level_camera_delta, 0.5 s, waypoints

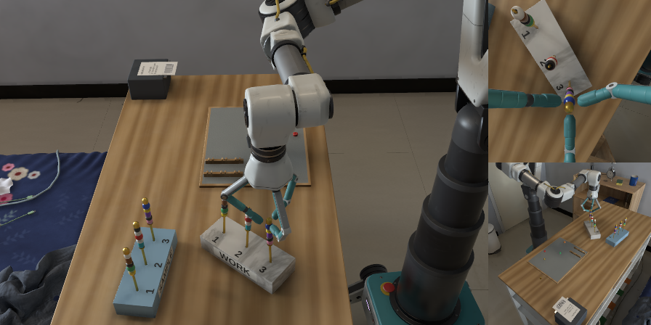R 22 794 694, 1 100 0, 99 -1 -17, 24, tips 0 -18 167, 16 9 167, -15 9 168. Base. Camera 1729, -2 66 75, 100 4 0

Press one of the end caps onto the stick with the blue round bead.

R500500500500500500488t500507500i494497500m506496500
